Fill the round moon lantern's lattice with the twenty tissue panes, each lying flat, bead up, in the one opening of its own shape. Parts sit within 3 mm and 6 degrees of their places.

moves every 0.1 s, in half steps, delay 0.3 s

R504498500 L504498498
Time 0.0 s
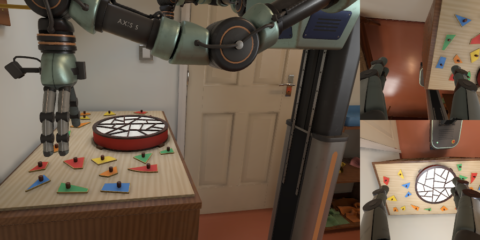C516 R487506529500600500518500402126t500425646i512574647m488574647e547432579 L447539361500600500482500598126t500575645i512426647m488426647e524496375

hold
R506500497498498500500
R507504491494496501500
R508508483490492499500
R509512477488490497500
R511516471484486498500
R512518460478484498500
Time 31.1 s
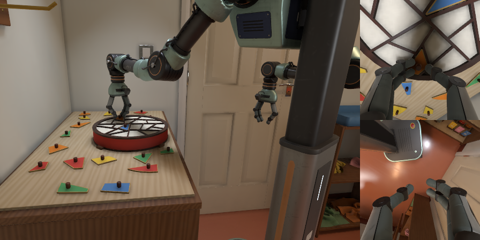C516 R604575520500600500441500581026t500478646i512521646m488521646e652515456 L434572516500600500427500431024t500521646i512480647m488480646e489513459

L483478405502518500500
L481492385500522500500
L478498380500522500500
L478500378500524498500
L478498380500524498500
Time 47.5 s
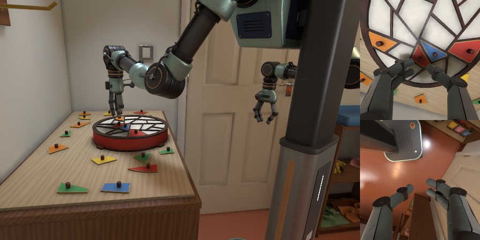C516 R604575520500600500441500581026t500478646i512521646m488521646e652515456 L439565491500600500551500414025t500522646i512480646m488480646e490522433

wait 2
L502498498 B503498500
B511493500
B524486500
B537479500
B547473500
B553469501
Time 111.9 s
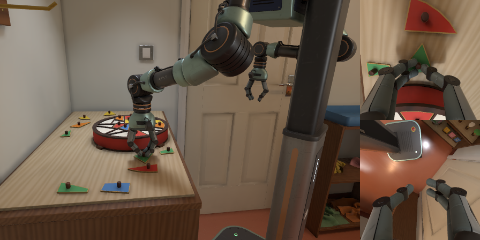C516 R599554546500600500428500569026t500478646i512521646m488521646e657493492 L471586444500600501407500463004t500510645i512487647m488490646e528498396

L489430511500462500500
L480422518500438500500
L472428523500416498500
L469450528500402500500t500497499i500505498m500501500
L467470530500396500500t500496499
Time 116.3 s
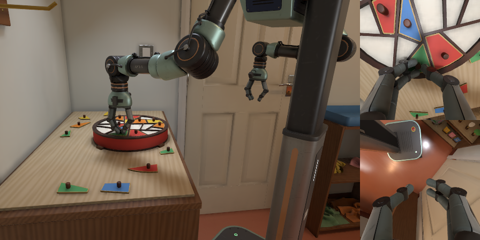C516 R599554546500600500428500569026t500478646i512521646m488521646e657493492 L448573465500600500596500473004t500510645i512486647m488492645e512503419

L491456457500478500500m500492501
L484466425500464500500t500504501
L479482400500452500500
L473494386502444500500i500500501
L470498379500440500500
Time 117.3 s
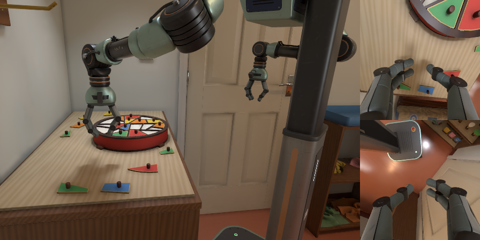C516 R599554546500600500428500569026t500478646i512521646m488521646e657493492 L439564429500600500594500534025t500522646i512479647m488480646e503479388

L473554388500444502500
L480558410498454502500
L487548435498468500500
L494528468498484500500
L499512490498494500500
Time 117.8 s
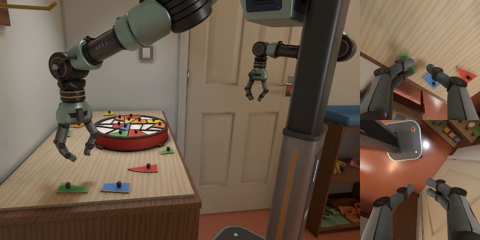C516 R599554546500600500428500570026t500478646i512521646m488521646e657493492 L431573399500600501566499575025t500522646i512479647m488480646e501478389

hold
hold
hold
hold
L502510500t500494500i500506500m500504501
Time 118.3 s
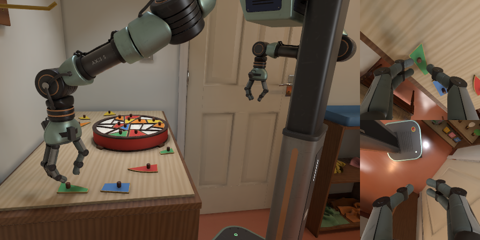C516 R599554546500600500428500569026t500478646i512521646m488521646e657493492 L430579393500600500557500582025t500522646i512479647m488480646e499481393

L502522500
L500532500t500494499i500506499m500504500
L500530500t500494500i500506500m500506500
L502522502t500494500i500506500m500506500
L502510502m500505500
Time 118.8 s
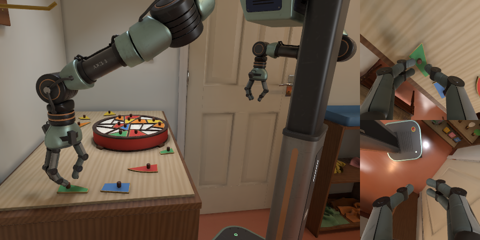C516 R599554546500600500428500569026t500478646i512521646m488521646e657494492 L430583392500600500557500582015t500516646i512485647m488483647e498484397

Lt500497499i500503499m500502499
L502498500t500495497i500504498m500503498
Lm500503498
Lt500495498i500505498
hold
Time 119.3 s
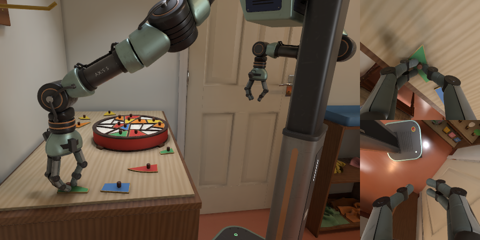C516 R599554546500600500428500569026t500478646i512521646m488521646e657493492 L430586392500600500557500582005t500511645i512489647m488489646e496485401

L502496500i500506498m500501500
L502486500m500501500
L502472504500502502500
L508452519500508502500
L516438536500516500500
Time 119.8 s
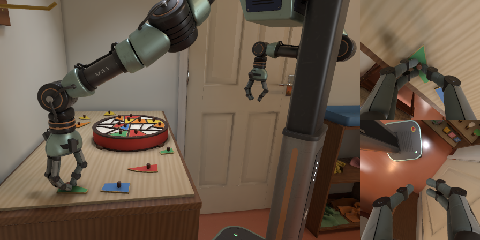C516 R599554546500600500428500569026t500478646i512521646m488521646e657494492 L430585392500600500557500582003t500510645i512489647m488492645e497485400

L525430562500526500500
L536432589502538500500
L544444610502548498500
L548460621502554498500
L548478627502556500500
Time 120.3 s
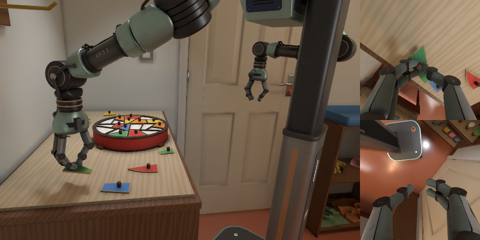C516 R599554546500600500428500569026t500478646i512521646m488521646e657494492 L434571404499600500571501571003t500510645i512489647m488492645e502476385

L551492631502558500500
L548498627500556500500
L549498631500558500500
L548496627500556500500
L551498629500556498500
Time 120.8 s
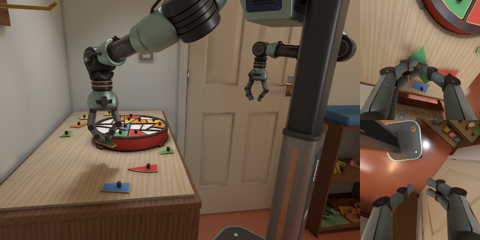C516 R599554546500600500428500569026t500478646i512521646m488521646e657494492 L447566435500600500596500529003t500510645i512489647m488492645e508485390

L548498625500556498500
L548498627500556500500
L551498629502556500500
L550498621500554500500
L544498610500550500500
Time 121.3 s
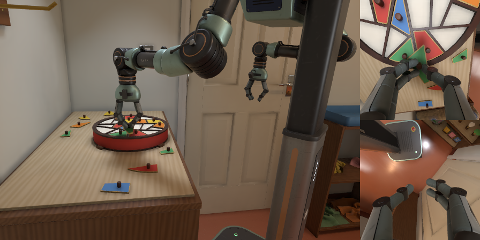C516 R599554546500600500428500569026t500478646i512521646m488521646e657493491 L459566468500600500598500479003t500510645i512489647m488492645e518505416

L533498583500538500500
L522498554500526500500
L511500525i500507497m500501500
hold
L502500500502500500500
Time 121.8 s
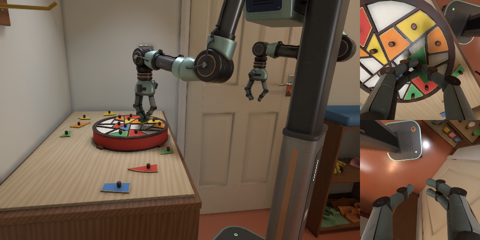C516 R599554546500600500428500569026t500478646i512521646m488521646e657493492 L469566493501600500583499444003t500510645i512489647m488492645e528511441

L502498498
hold
hold
hold
hold
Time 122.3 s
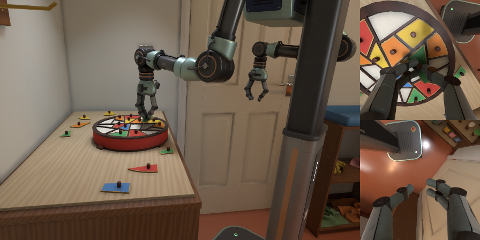C516 R599554546500600500428500569026t500478646i512521646m488521646e657493492 L469566494501600500582500443002t500510645i512489646m488493645e529511442

L502500498
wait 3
L502508498500502502500
L502520498
L502528498500502500500
L502528498
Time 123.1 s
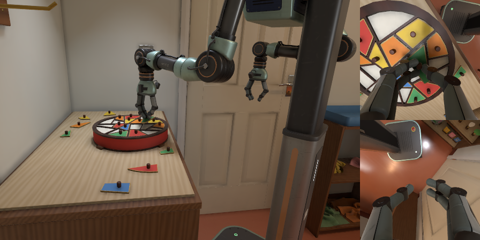C516 R599554546500600500428500569026t500478646i512521646m488521646e657493492 L469567493500600500582500443002t500510645i512489646m488493645e529511441

L500520500
L502514500
L500506500
hold
hold
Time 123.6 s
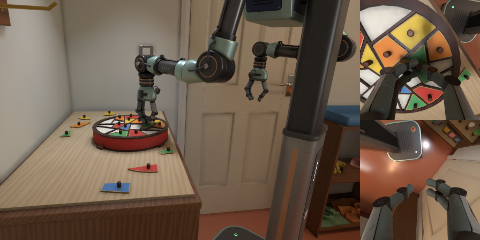C516 R599554546500600500428500569026t500478646i512521646m488521646e657493492 L469573493500600500581500442002t500510645i512489646m488493645e529511442

hold
L502496500t500498499i500504499
Lt500501500i500501500
L502496500t500502500i500498500m500498500
L502494498t500503500i500497500m500497500
L502486498t500503500i500496500m500495500
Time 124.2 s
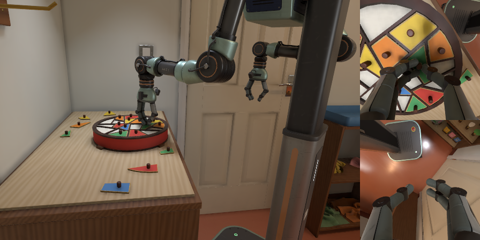C516 R599554546500600500428500569026t500478646i512521646m488521646e657493492 L469573493500600500581500442003t500511645i512488647m488493645e529511442

L503474494500504500500t500508500i500492500m500491501
L514462480500516500500m500490501
L528456461500532500500t500506500m500492501
L545468433500552500500i500498500m500495501
L558484409500570500500
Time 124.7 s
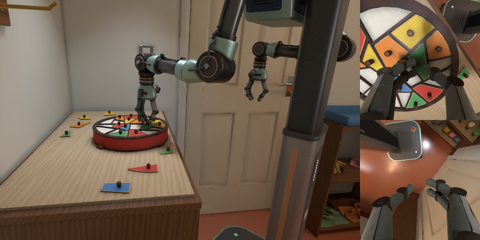C516 R599554546500600500428500569026t500478646i512521646m488521646e657493492 L470569492500600500579500438018t500519645i512481647m488485646e530511440

L567504396500582500500
L569516394500584500500
L564538404500576500500
L553556420500566500500
L538560443498548500500
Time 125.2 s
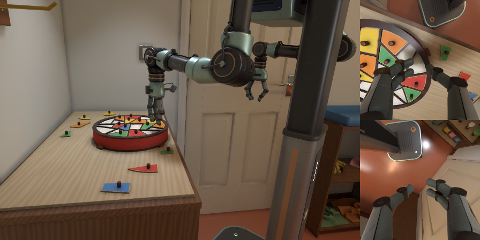C516 R599554546500600500428500569026t500478646i512521646m488521646e657494492 L485567467500600500524500403024t500521645i512479647m488480646e539508413

L521548468498528500500
L509528489
L502512498
hold
hold
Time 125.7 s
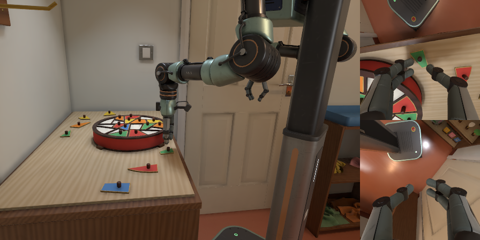C516 R599554546500600500428500569026t500478646i512521646m488521646e657493492 L492578457500600500494500400024t500521645i512479647m488480646e546503401

hold
hold
hold
L500498502
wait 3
L500512502t500495500i500506500m500505500
L500524502
L500532502i500506500
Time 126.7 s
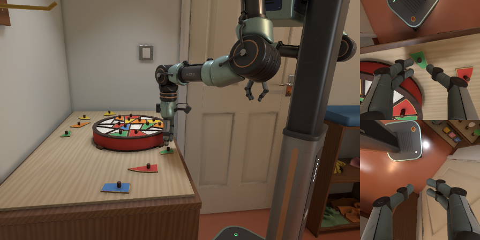C516 R599554546500600500428500569026t500478646i512521646m488521646e657493492 L492579457500600500494500400024t500521645i512479647m488480646e546503402

L500530502t500495500i500506500m500505500
L500522502i500506500m500505500
L502510500t500496500m500505500
Lt500499500i500502499m500501500
L502500500t500496498i500504498m500502499
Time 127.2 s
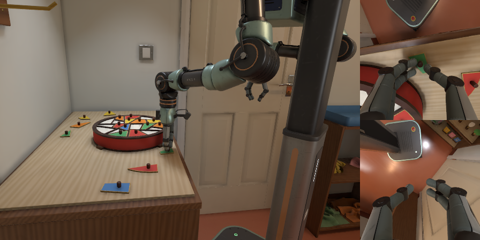C516 R599554546500600500428500569026t500478646i512521646m488521646e657493492 L492586457500600500494500400010t500514645i512488647m488487647e547505405

Lt500494497i500505497m500503498
L500500500t500495498i500504498
Li500505499
L500498500m500501500
L500488502
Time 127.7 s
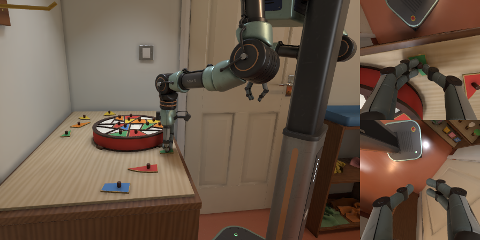C516 R599554546500600500428500569026t500478646i512521646m488521646e657493492 L492586457500600500494500400004t500512644i512489646m488491645e547505405

L500474502500496500500i500505498
L497450506500482500500t500496499i500506498m500501500
L493430513500462500500
L489422525500434500500
L484428534500412500500i500507497m500501500
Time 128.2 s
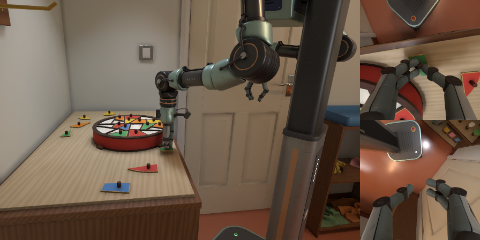C516 R599554546500600500428500569026t500478646i512521646m488521646e657493492 L492581458500600500499500400003t500511644i512490647m488492645e547504404

L482450538500400500500
L480472540500394500500
L480490540500392500500
L480496540500390500500
L482498538500392500500
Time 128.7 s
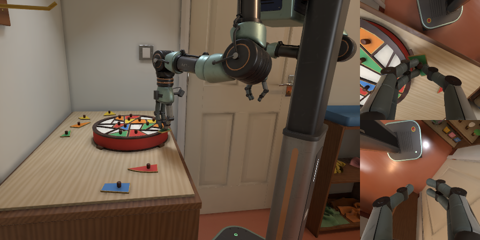C516 R599554546500600500428500569026t500478646i512521646m488521646e657493492 L487566467500600500574500432003t500511645i512490647m488493645e542506408

L482498538500394500500
L482500540500390500500
L480500540500390502500
L482498538500396502500
L484498534500402500500
